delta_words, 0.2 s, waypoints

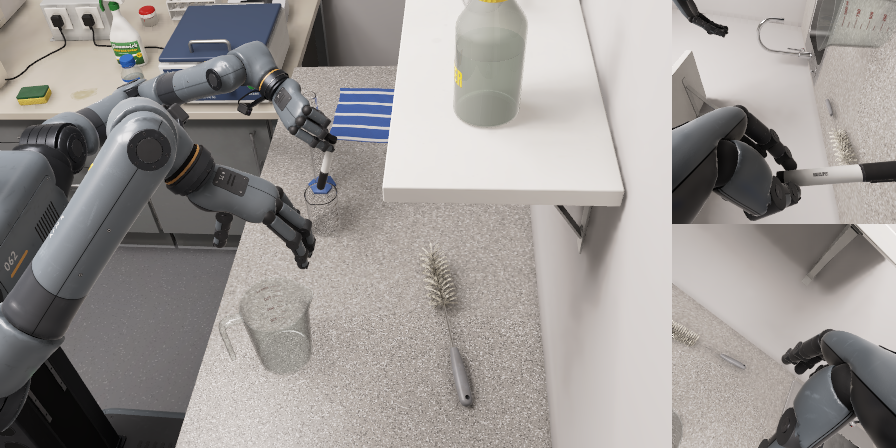R -162 646 633, 0 100 0, 99 0 -13, 96, tips 17 -13 122, 29 106 124, 6 107 125, -18 107 121. L -96 827 1071, 74 66 -9, -11 26 96, 3, tips 17 -32 124, 25 -60 125, 6 -45 64, -14 -43 57. Camera 1059, -7 70 71, 100 10 0

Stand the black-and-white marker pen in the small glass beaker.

R right 0 L left 5 down 33 near 1 close 3t502492498i499508498m500500500r500500500
